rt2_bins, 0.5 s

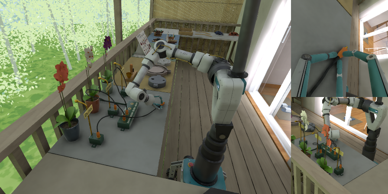R 388 -254 16, -47 -63 -61, -88 27 40, 17, tips 0 -14 200, 14 8 200, -13 7 199. Base. Camera 318 805 757, 15 -83 -54, -98 -20 4

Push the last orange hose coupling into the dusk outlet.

0 128 128 125 128 128 128 255 128 129 128 128 128 128 132 126 128 128 128 128
